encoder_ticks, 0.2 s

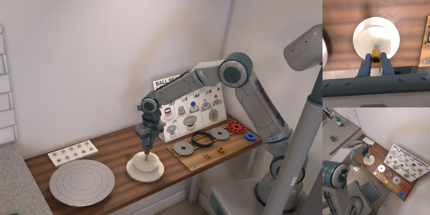R joints -43 37 3 98 -3 45 32, 438 380 127, 1 1 -100, 27 -96 0, 21. Torso joints 536. Base. Camera -618 808 1060, 77 -34 -54, -34 -93 10
1561,2466,2085,3160,2018,2561,2409,21,536,0,0,2048

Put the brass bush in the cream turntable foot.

1558,2494,2082,3167,2014,2526,2412,15,536,0,0,2048
